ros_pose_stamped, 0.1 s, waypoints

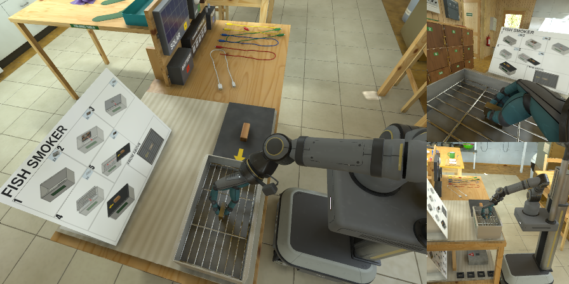R 487 256 98, 2 60 -80, 100 -1 2, 8, tips 13 28 105, 20 49 106, 5 49 106. Base. Camera 428 431 655, 20 -55 -81, -96 -26 -6
pose: {position: {x: 0.4875, y: 0.2563, z: 0.0976}, orientation: {x: -0.673, y: -0.670, z: -0.228, w: 0.215}}
gripper: {position: 0.0085}
thumb: {thumb_x: 0.0126, thumb_y: 0.0282, thumb_z: 0.1045}
index: {index_x: 0.0201, index_y: 0.0492, index_z: 0.1055}
middle: {middle_x: 0.0048, middle_y: 0.0494, middle_z: 0.1058}
base: {forward: 0.0000, left: 0.0000, turn_left: 0.000}

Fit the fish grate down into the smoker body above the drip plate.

pose: {position: {x: 0.4871, y: 0.2567, z: 0.0975}, orientation: {x: -0.673, y: -0.670, z: -0.228, w: 0.215}}
gripper: {position: 0.0178}
thumb: {thumb_x: 0.0125, thumb_y: 0.0217, thumb_z: 0.1046}
index: {index_x: 0.0202, index_y: 0.0556, index_z: 0.1055}
middle: {middle_x: 0.0047, middle_y: 0.0556, middle_z: 0.1057}
base: {forward: -0.0005, left: 0.0007, turn_left: 0.000}
